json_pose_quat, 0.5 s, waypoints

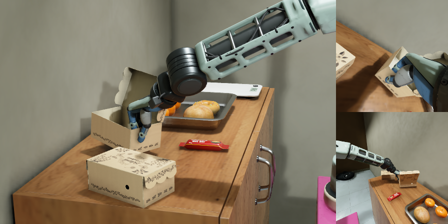R 793 208 63, 14 -8 -99, 91 -39 16, 0, tips 13 31 104, 17 41 105, 3 41 104, -10 39 103, -23 40 92. Camera 405 1366 462, 25 -93 -27, -97 -26 -1
{"arm": {"position": [0.793, 0.208, 0.063], "rotation": [0.071, 0.833, 0.547, 0.038], "gripper": 0.000, "thumb": [0.013, 0.031, 0.104], "index": [0.017, 0.041, 0.105], "middle": [0.003, 0.041, 0.104], "ring": [-0.010, 0.039, 0.103], "little": [-0.023, 0.040, 0.092]}}

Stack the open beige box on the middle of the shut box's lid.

{"arm": {"position": [0.779, 0.242, 0.145], "rotation": [0.069, 0.823, 0.563, 0.030], "thumb": [0.014, 0.044, 0.099], "index": [0.017, 0.037, 0.103], "middle": [0.003, 0.040, 0.103], "ring": [-0.010, 0.037, 0.102], "little": [-0.024, 0.040, 0.092]}}
